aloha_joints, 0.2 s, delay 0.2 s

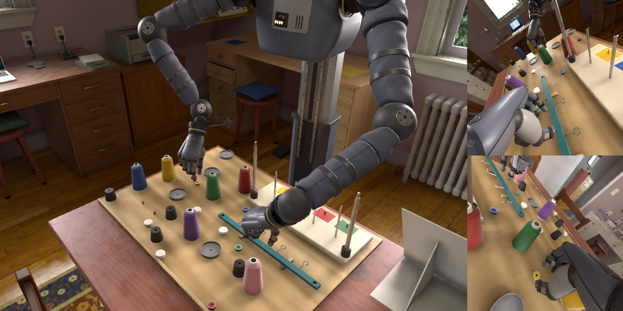R joints 61 42 -134 105 163 46 -68, 367 -176 54, 0 0 -100, 92 40 0, 16, tips 15 26 124, 16 69 126, 6 43 73, -10 40 65, -21 39 59. L joints 33 30 -51 60 87 -68 -83, 472 186 67, -13 0 -99, 2 100 0, 18, tips 15 -24 124, 15 -70 125, 6 -44 74, -10 -40 66, -21 -39 60. Torso joints 873. Base. Camera 1048 582 746, -65 -56 -52, -65 76 -1
[0.575, 0.526, -0.885, 1.050, 1.527, -1.186, -1.447, 0.19, 0.015, -0.024, 0.124, 0.015, -0.070, 0.125, 0.006, -0.044, 0.074, -0.010, -0.040, 0.066, -0.021, -0.039, 0.060, 1.072, 0.734, -2.332, 1.830, 2.847, 0.798, -1.189, 0.16, 0.015, 0.026, 0.124, 0.016, 0.069, 0.126, 0.006, 0.043, 0.073, -0.010, 0.040, 0.065, -0.021, 0.039, 0.059, 0.873, 0.000, 0.000, 0.000]

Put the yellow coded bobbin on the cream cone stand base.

[0.575, 0.524, -0.885, 1.048, 1.527, -1.186, -1.449, 0.19, 0.015, -0.024, 0.125, 0.015, -0.070, 0.125, 0.006, -0.044, 0.074, -0.010, -0.040, 0.066, -0.021, -0.039, 0.059, 0.973, 0.734, -2.240, 1.758, 2.831, 0.767, -1.226, 0.18, 0.015, 0.025, 0.125, 0.015, 0.069, 0.125, 0.006, 0.044, 0.074, -0.010, 0.040, 0.066, -0.021, 0.039, 0.060, 0.873, 0.000, 0.000, 0.000]
